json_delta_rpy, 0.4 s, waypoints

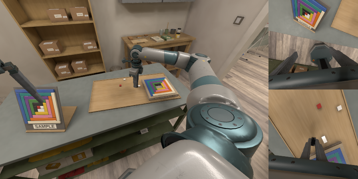R 555 -432 931, 0 0 -100, 46 -89 0, 16. L 494 123 1183, 0 0 -100, 0 -100 0, 128. Base. Head -40 44. Camera 119 -54 1440, 55 -46 -69, -64 -77 0

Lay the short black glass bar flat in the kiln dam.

{"right": {"position": {"x": -61.1, "y": -96.1, "z": 0.1}, "rotation": {"roll": 0.1, "pitch": 0.2, "yaw": -31.0}, "grip": 0.00}, "left": {"position": {"x": 0.0, "y": 0.1, "z": 0.0}, "rotation": {"roll": 0.0, "pitch": -0.1, "yaw": 0.0}}}
